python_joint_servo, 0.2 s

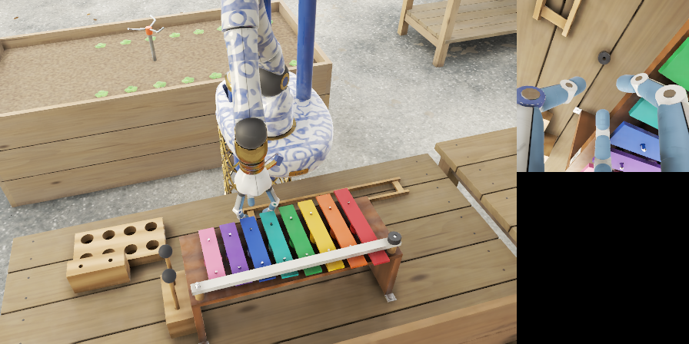R joints 49 19 29 129 -16 35 -8, 376 -136 172, 0 0 -100, 100 0 0, 43, tips 0 -30 146, 26 11 146, -26 15 147. Torso joints 541. Base. Camera 1171 -316 1040, -72 18 -67, 26 96 -3
arm.servo_j([0.856, 0.339, 0.507, 2.249, -0.287, 0.616, -0.136])
arm.gripper.move(0.043)
arm.move_thumb(0.000, -0.030, 0.146)
arm.move_index(0.026, 0.011, 0.146)
arm.move_middle(-0.026, 0.015, 0.147)
torso.move(0.541)
base.move(0.000, 0.000, 0.000)

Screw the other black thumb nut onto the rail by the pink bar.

arm.servo_j([0.770, 0.455, 0.417, 2.264, -0.395, 0.488, -0.036])
arm.gripper.move(0.044)
arm.move_index(0.026, 0.015, 0.147)
